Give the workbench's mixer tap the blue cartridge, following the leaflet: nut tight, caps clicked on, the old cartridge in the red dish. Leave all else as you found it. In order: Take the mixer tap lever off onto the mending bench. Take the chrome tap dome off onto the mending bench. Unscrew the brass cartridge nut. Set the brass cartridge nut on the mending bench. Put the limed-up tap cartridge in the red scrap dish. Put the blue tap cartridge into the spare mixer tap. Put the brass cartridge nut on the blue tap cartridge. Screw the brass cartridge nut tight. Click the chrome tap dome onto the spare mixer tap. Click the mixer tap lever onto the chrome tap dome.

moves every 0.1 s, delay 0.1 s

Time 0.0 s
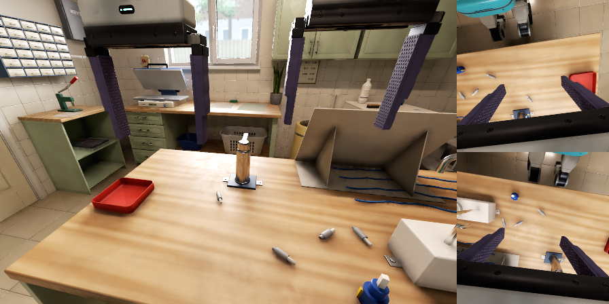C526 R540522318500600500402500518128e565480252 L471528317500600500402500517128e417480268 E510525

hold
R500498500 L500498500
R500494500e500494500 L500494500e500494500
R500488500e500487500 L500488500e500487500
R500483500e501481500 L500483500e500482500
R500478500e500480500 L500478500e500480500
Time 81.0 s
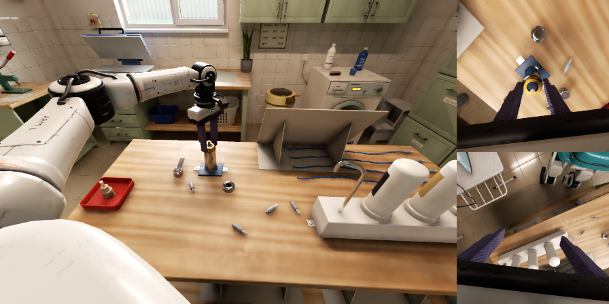C538 R603517261500600500418500557128e595481193 L479604387500600500449500414047e427536333 E535538

L500500501500445500500
L500500501500445500500
L500500500500444500500e501495500
L500500499500444500500
L501499500501445500500
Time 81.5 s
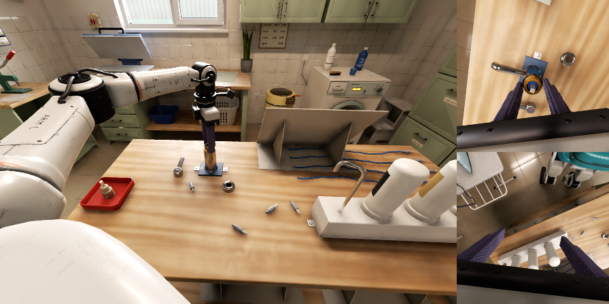C538 R603517261500600500418500557128e595481193 L479604387500600500549500413047e427535333 E535538

L500500500500445500500
L500500500500445500500
L500500500500445500500
L500500500500445500500
L499500500500445500500
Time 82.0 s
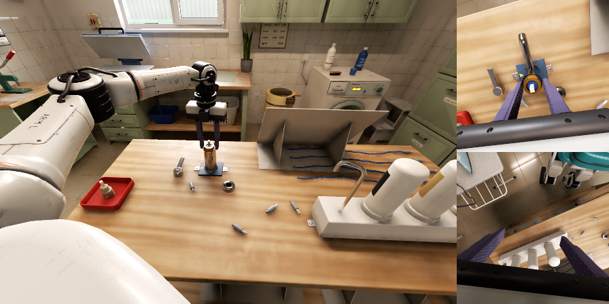C538 R603517261500600500418500557128e595481193 L479604387500600500600500498047e427534333 E535538

L499500500500445500500
L500500500500445500500e499496499
L500500500500445500500
L501500500500449500500
L501501500500468500500
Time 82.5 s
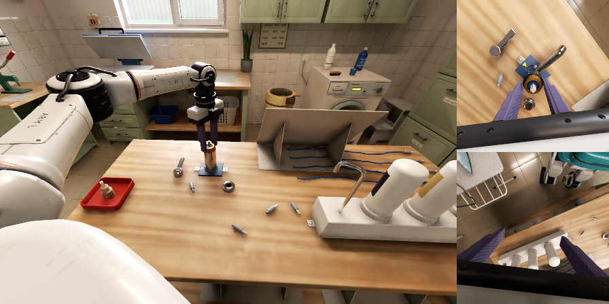C538 R603517261500600500418500557128e595481193 L479604387500600500553500585047e427534333 E535538

L500500500500488500500
hold
L500500500500500500480
L500500500
hold
hold
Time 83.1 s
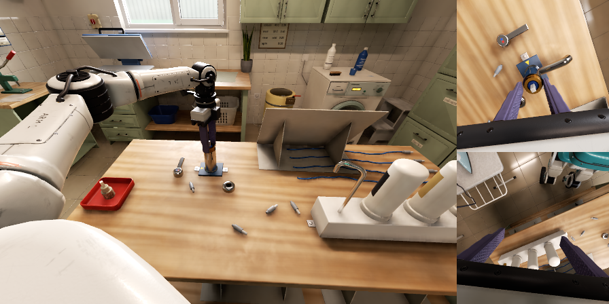C538 R603517261500600500418500557128e595481193 L479604387500600500536500593047e427534333 E535538

hold
hold
L500500499500504500500
L500500499500522500500
L500500499500542500500
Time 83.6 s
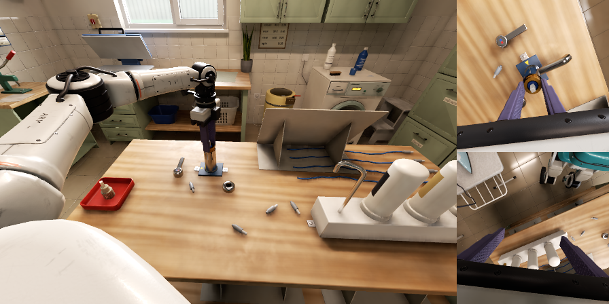C538 R603517261500600500418500557128e595481193 L479604387500600500541500591038e427534333 E535538

L500500499500551500500
L500500499500552500500
L500500500500552500500
L500500500500552500500
L500500500500553500500e502498501
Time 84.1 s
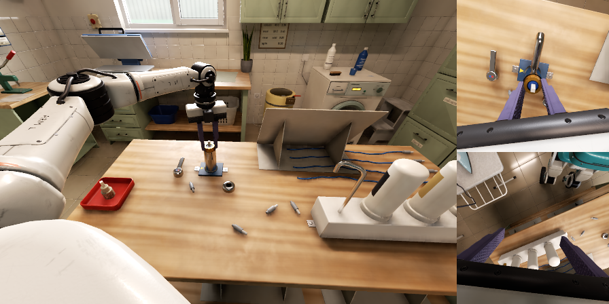C538 R603517261500600500418500557128e595481193 L479604387500600500598500520038e427535333 E535538

L501500500500553500500
L501500500500552500500
L501500500500552500500
L501499500500552500500
L501499500500552500500
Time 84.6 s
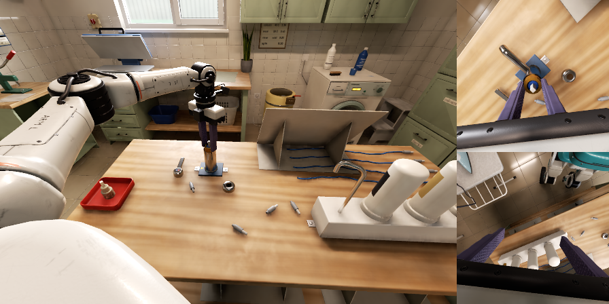C538 R603517261500600500418500557128e595481193 L479604387500600500571500429038e427535333 E535538

L502499499500552500500
L502499499500552500500
L502499499500553500500e501498500
L502499499500553500500
L502499499500552500500
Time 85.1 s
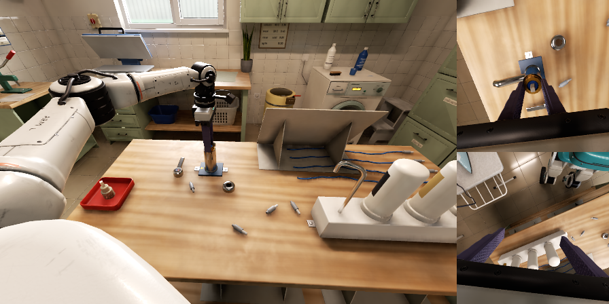C538 R603517261500600500418500557128e595481193 L479604387500600500481500402038e427536333 E535538

L502499498500552500500
L502499498500553500500
L502499498500553499500
L502499498500552499500
L501499498499552500500e501498500
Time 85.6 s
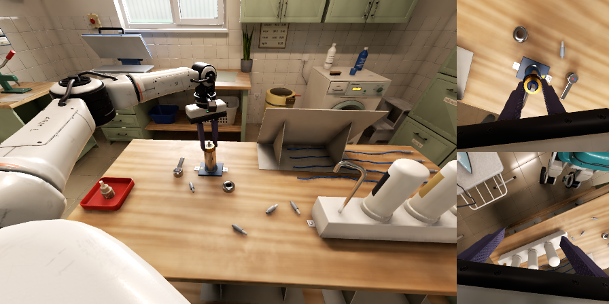C538 R603517261500600500418500557128e595481193 L479604388500600500408500461038e427536333 E535538

L501499497499553500500
L501499497499549500500
L501499497499530500500
L501499497499511500500
hold
